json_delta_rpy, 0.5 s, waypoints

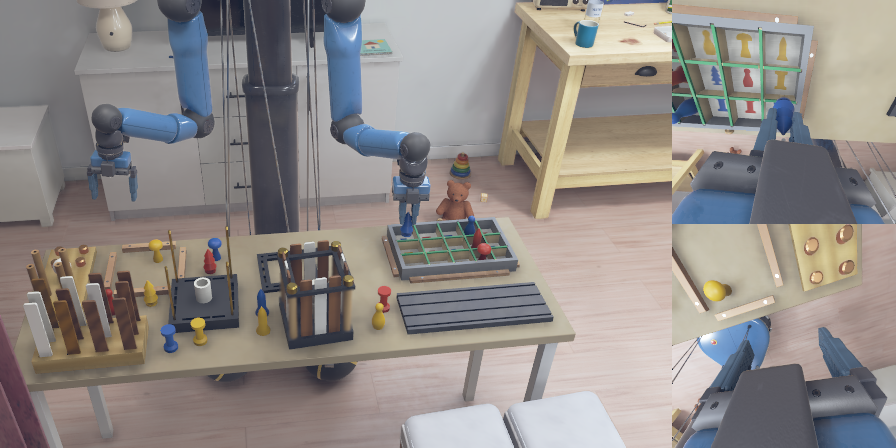R 312 -410 161, 8 -7 -99, 0 -100 7, 94. L 372 391 121, 0 -1 -100, 0 -100 1, 22. Base. Camera 1901 137 1226, -81 3 -59, 3 100 1

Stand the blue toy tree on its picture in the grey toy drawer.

{"right": {"position": {"x": -0.1, "y": 0.0, "z": 0.0}}, "left": {"position": {"x": 6.8, "y": 112.4, "z": -9.7}, "rotation": {"roll": 0.4, "pitch": 0.0, "yaw": 0.0}, "grip": 0.00}, "base": {"forward": -0.1, "left": -0.2, "turn_left": 0.0}}
